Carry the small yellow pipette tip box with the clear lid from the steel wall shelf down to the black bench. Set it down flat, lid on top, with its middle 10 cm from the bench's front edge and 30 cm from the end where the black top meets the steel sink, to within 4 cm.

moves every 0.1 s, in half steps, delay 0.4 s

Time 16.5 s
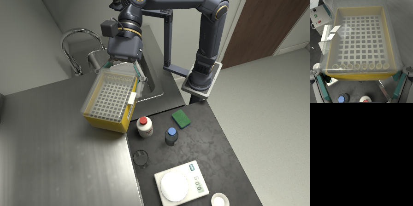C561 R482591307483551416402499520084e551590395

R598532521500494500500e548518564
R596536518500498498500e563522551
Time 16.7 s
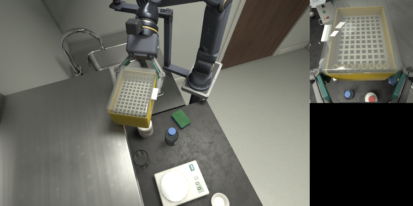C561 R493593310487551415401500515084e556591405

R595542516500502498500e575526538
R593548515500504498500e583532531
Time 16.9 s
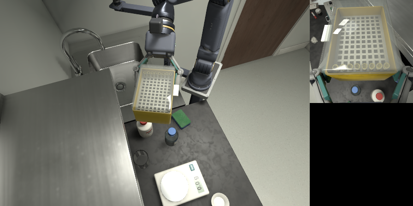C561 R505596313490551415401500512084e561593414

R588554512500508498500e584536528
R584560509502512500500
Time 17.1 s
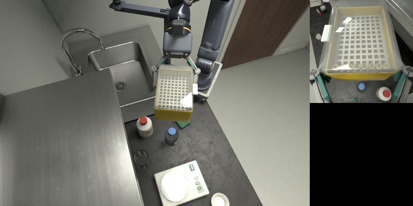C561 R516600315491551414401499510084e568595420

R579566506502516500500
R572572502500518498500
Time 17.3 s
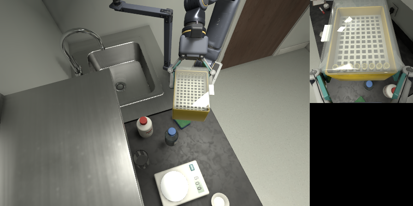C561 R526605317490551415401500512084e577599424

R564576500500518498500
R556580498500520500500
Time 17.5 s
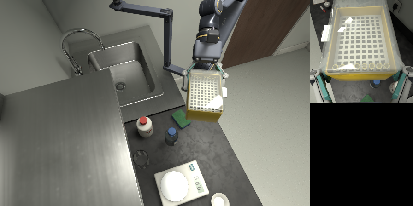C561 R538613318485551415402500517084e586603427

R551584494500520500500
R544586491500520498500
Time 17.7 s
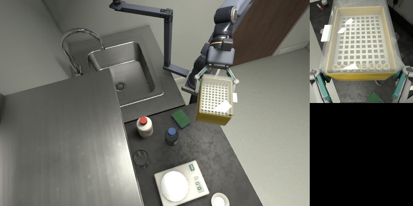C561 R545619319480551416403500523084e595609429

R538588489500518498500
R532592488502518500500
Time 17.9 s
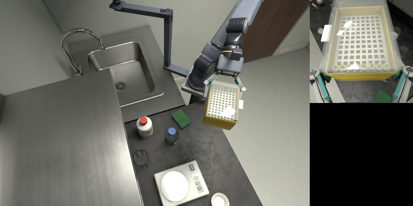C561 R551628318474551418405500530084e603615429

R528592487502516500500
R524592486500516498500e538544479
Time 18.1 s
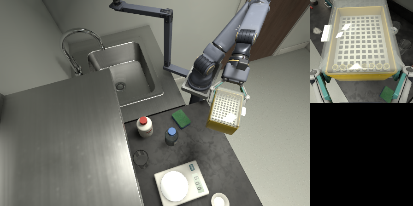C561 R558640317465551421408500540084e611622428

R520594487500514498500e528536478
R518594486500512500500
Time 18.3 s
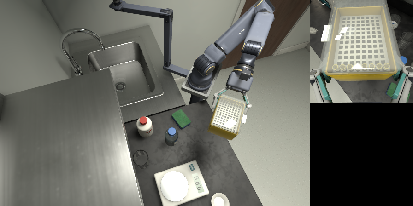C561 R561648316461551423411500545084e617628426

R516594486500510500500
R514596485500508498500
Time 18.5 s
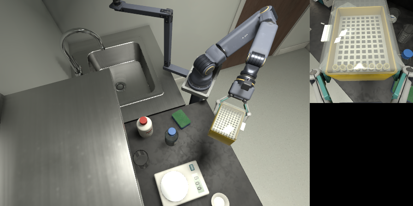C561 R563658314456551426414499551084e622634423

R512598486502506499500
R512598486502504499500e517528465
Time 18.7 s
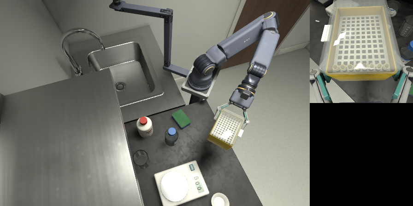C561 R565669313452551429417500556084e626639420

R510596486500504498500e512512460
R509594490500504498500e512514460
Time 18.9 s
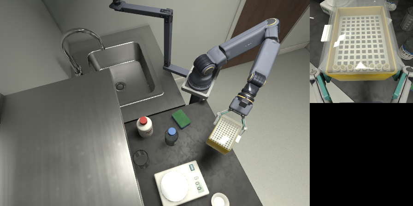C561 R567680311448551431420500560084e629645416

R506586493
R506576493
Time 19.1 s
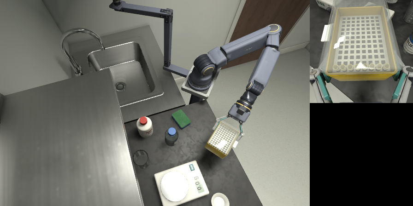C561 R568691310447551432421500562084e631649413

R503562495
R503548497
